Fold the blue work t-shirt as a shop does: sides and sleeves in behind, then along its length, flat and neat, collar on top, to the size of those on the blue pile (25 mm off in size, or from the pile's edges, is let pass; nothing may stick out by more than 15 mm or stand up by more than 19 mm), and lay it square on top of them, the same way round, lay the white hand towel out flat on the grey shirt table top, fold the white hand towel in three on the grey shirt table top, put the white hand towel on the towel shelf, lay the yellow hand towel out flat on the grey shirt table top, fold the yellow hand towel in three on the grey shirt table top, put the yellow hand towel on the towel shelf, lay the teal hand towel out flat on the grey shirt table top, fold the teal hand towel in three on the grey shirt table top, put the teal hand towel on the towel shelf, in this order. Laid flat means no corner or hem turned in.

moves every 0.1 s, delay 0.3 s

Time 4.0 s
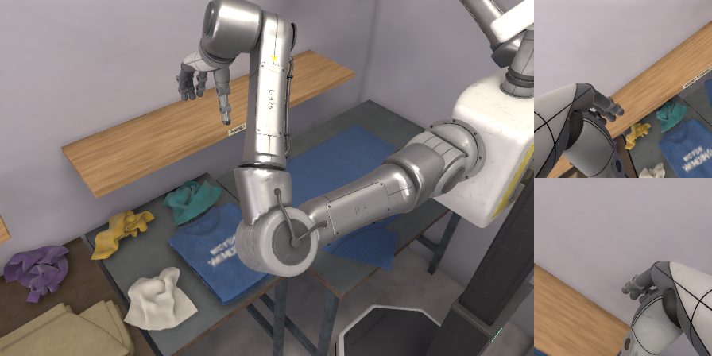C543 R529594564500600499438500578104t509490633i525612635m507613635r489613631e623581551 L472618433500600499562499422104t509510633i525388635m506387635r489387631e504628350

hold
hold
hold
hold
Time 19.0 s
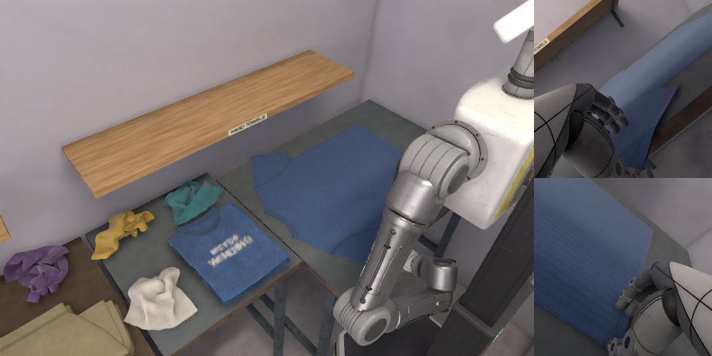C543 R678782563500600499438500578039t514523634i525579636m506578635r489579631e751695489 L602783458479592533548539421057t513486634i525412635m506413636r489412631e555722374

R500503499 L501506499502504501500
L501505500
R501503498m500501501 L500502500501501500500
hold
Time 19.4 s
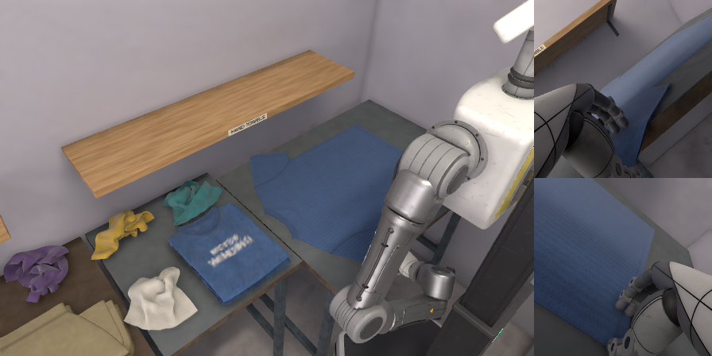C543 R678783563500600500437500578039t514523634i525578636m506578635r489579631e751696488 L603786457480591537541542419057t513486634i525412635m506413636r489412631e553722375

hold
hold
Rm500501501
Ri500499499 Lt500499500m500501500
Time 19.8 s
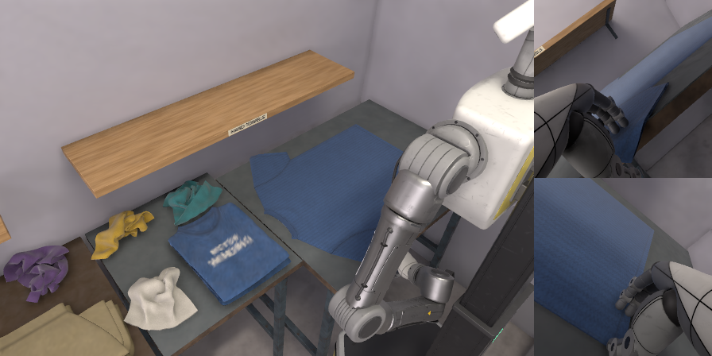C543 R678783563499600500437499578039t514523634i525579636m506578635r489579631e751696488 L603786457480590538541543419057t513486634i525412635m506413636r489412631e553722375

R500502499t500503500i500498500m500499500r500496500 L500500501502500502500t500498500i500501500r500503500
R500502500t500507499i500495500m500498500r500493500 L501501502505500503500t500493500i500503500m500502500r500506500
R499502501t501515497i499491499m500496499 L501501502507500504500t500498500i500502500r500501500
R499502501t502522494i499486497m500493498 L501501501507501504500t500499500r500502500
R499502501t502521493i499485496m500492498r500497500 L500500502t501485498i500509499m500506499r500504500
Rt500511496m500494499r500497500 L499499502500500499500t502471493i499517497m500510497r500505500
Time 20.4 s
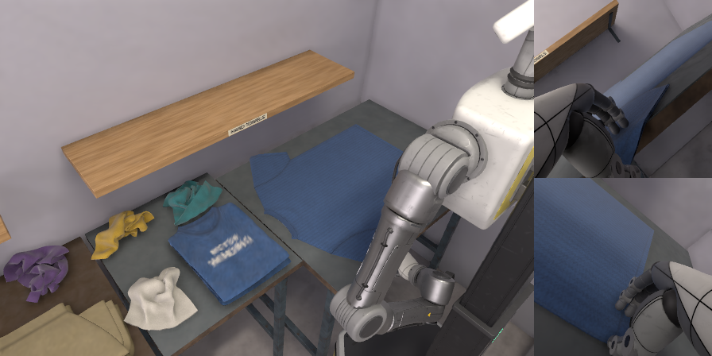C543 R678783564499600500437499578029t515531633i525576635m506576635r489573631e750696488 L603787458477587544539549422051t513482634i525414635m506414636r489416631e554723376

R499500501t499503500i500495499m500496500r500496500 L498497502495500497500t502472493i499517497m500510498r500505500e495499502
R498500501t498497503i500499501r499496500 L498496503492500495500t498510502i501496501m500500501r500502500
Rt498497502r499496500 L498495503488500494500t497518505i501494502m500500502r500503500
R498500500t498496502m500499501r500496500 L497495504485500493500t498505503i500500501m500500501r500505500
